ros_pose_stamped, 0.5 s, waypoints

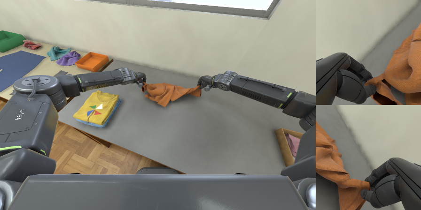R 608 -269 902, 17 4 -99, 95 26 17, 0, tips 13 37 102, 18 47 105, 3 46 105, -11 42 102, -24 43 91. L 659 98 887, 19 -9 -98, -89 41 -21, 0, tips 14 -37 102, 17 -50 106, 4 -48 105, -11 -43 102, -23 -46 92. Base. Head 0 54. Camera 128 -1 1385, 58 0 -82, 0 -100 0
right_pose: {position: {x: 0.6083, y: -0.2690, z: 0.9022}, orientation: {x: 0.603, y: 0.793, z: 0.067, w: 0.053}}
right_gripper: {position: 0.0000}
right_thumb: {thumb_x: 0.0131, thumb_y: 0.0369, thumb_z: 0.1024}
right_index: {index_x: 0.0176, index_y: 0.0471, index_z: 0.1051}
right_middle: {middle_x: 0.0031, middle_y: 0.0461, middle_z: 0.1045}
right_ring: {ring_x: -0.0107, ring_y: 0.0420, ring_z: 0.1024}
right_little: {little_x: -0.0236, little_y: 0.0435, little_z: 0.0914}
left_pose: {position: {x: 0.6591, y: 0.0981, z: 0.8875}, orientation: {x: -0.535, y: 0.839, z: -0.087, w: 0.057}}
left_gripper: {position: 0.0000}
left_thumb: {thumb_x: 0.0139, thumb_y: -0.0366, thumb_z: 0.1021}
left_index: {index_x: 0.0172, index_y: -0.0498, index_z: 0.1056}
left_middle: {middle_x: 0.0039, middle_y: -0.0480, middle_z: 0.1046}
left_ring: {ring_x: -0.0106, ring_y: -0.0432, ring_z: 0.1024}
left_little: {little_x: -0.0227, little_y: -0.0455, little_z: 0.0921}
base: {forward: 0.0000, left: 0.0000, turn_left: 0.000}
head: {pan: 0.001, tilt: 0.951}

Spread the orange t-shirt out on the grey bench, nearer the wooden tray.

right_pose: {position: {x: 0.6064, y: -0.2663, z: 0.9269}, orientation: {x: 0.588, y: 0.804, z: 0.065, w: 0.048}}
right_thumb: {thumb_x: 0.0146, thumb_y: 0.0486, thumb_z: 0.0973}
right_index: {index_x: 0.0166, index_y: 0.0392, index_z: 0.1016}
right_middle: {middle_x: 0.0034, middle_y: 0.0431, middle_z: 0.1032}
right_ring: {ring_x: -0.0107, ring_y: 0.0426, ring_z: 0.1024}
right_little: {little_x: -0.0235, little_y: 0.0434, little_z: 0.0914}
left_pose: {position: {x: 0.6483, y: 0.1147, z: 0.9161}, orientation: {x: -0.528, y: 0.844, z: -0.079, w: 0.052}}
left_thumb: {thumb_x: 0.0147, thumb_y: -0.0470, thumb_z: 0.0976}
left_index: {index_x: 0.0168, index_y: -0.0388, index_z: 0.1015}
left_middle: {middle_x: 0.0039, middle_y: -0.0449, middle_z: 0.1033}
left_ring: {ring_x: -0.0106, ring_y: -0.0432, ring_z: 0.1025}
left_little: {little_x: -0.0226, little_y: -0.0455, little_z: 0.0921}
base: {forward: -0.0001, left: -0.0001, turn_left: 0.000}
